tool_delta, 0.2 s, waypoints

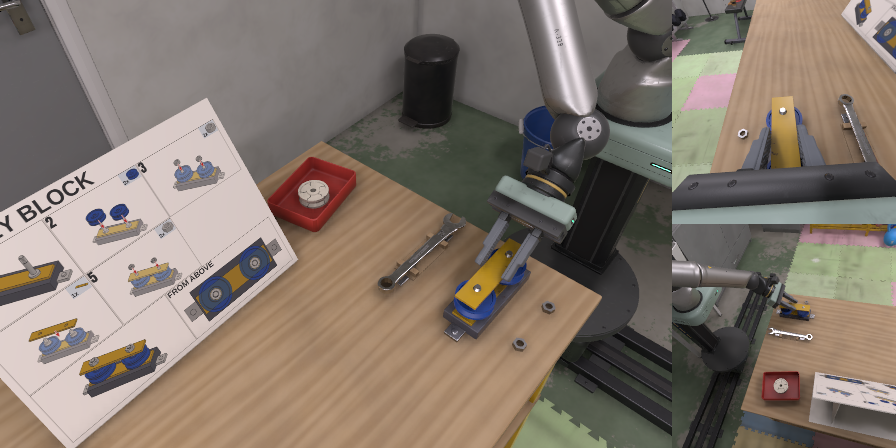R 196 585 462, -56 59 -58, -72 0 69, 33. Camera 662, -5 72 69, 100 6 0

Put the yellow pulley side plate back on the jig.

R496500502500500500491
